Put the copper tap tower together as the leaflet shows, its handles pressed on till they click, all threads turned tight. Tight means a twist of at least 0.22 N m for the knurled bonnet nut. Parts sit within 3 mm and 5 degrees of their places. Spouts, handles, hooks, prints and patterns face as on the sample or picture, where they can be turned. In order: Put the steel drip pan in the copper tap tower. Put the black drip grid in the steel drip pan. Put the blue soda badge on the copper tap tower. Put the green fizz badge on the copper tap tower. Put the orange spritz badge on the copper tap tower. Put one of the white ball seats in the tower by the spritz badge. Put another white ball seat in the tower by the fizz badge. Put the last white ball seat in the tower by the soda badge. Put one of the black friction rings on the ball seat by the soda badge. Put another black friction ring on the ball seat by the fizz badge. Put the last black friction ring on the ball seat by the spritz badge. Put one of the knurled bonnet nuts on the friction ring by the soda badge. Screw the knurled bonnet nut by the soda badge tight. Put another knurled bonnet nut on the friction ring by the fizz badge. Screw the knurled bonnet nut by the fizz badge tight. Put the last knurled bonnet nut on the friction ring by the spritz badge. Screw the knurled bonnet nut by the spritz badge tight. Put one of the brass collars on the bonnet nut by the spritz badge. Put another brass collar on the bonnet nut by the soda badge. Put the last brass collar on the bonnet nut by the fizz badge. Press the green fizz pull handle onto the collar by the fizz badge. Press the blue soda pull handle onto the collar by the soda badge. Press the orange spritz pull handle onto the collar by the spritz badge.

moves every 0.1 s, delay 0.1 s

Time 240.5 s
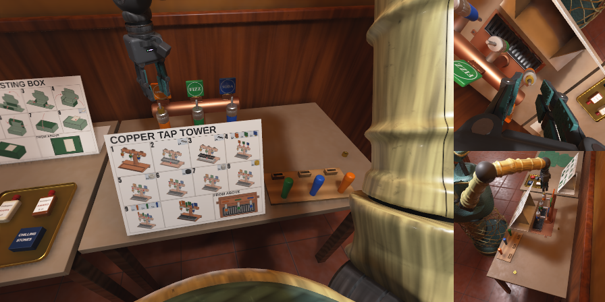C545 R445574388500600500424500435037e551481341

hold
hold
R500498500
R500494500e503496503
R500487499e502489503
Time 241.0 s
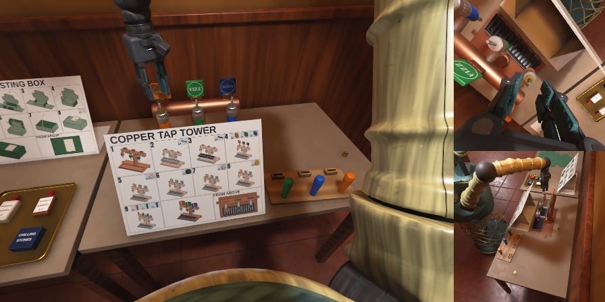C545 R445574388500600500424500435037e551480341

R500481499e501482501
R500477499e500479499
R499474500e500478498
R500476500e500479499
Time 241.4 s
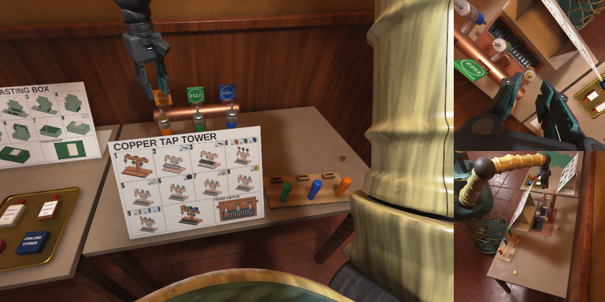C545 R445573388500600500424500435037e552480341

R500479500e500480500
R500481500e500480501
R499480500e500479500
R499479499e500479500
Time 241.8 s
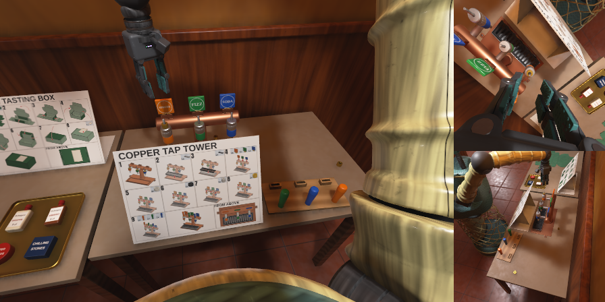C545 R445572388500600500424500435037e552480341

R500479499e500479500
R500480500e500479500
R500480500e500479500
R499479500e500479500
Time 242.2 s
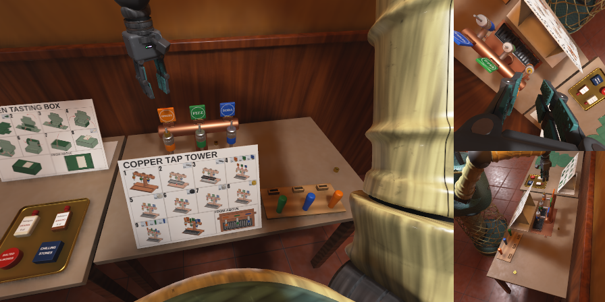C545 R445573388500600500424500435037e552480341

R500479500e500479500
R500480499e500480500
R500484499e500481501
R500489500e499485502
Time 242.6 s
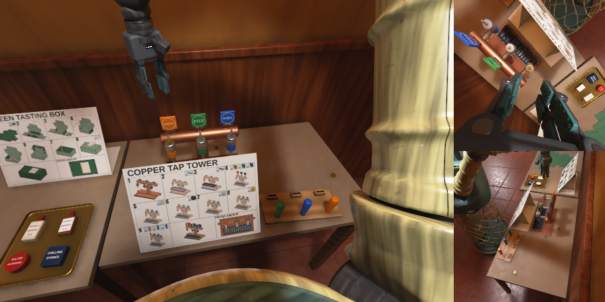C545 R445573388500600500424500435037e552480341

hold
hold
hold
hold
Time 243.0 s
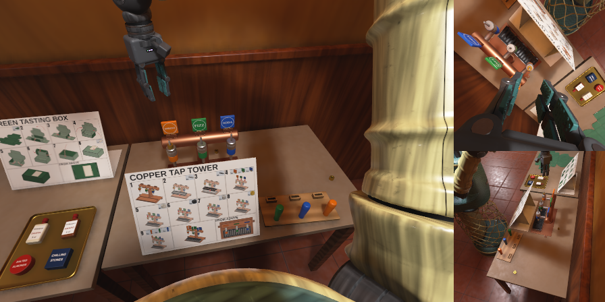C545 R445574388500600500424500435037e552481341

R499499499
B501500502
B505500513
B512500530
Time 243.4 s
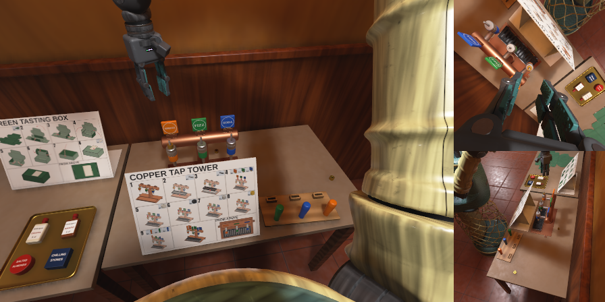C544 R445574388500600500424500435037e550481342

R497501501 B518501544
R495502501 B521501549
B519501543
R501498498 B512500528
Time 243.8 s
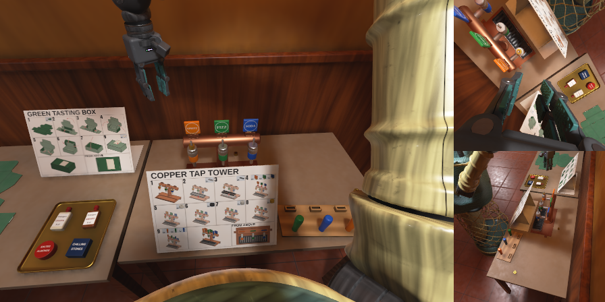C545 R445575387500600499424500435037e549481342

R503497498
R504497498
hold
R500501501
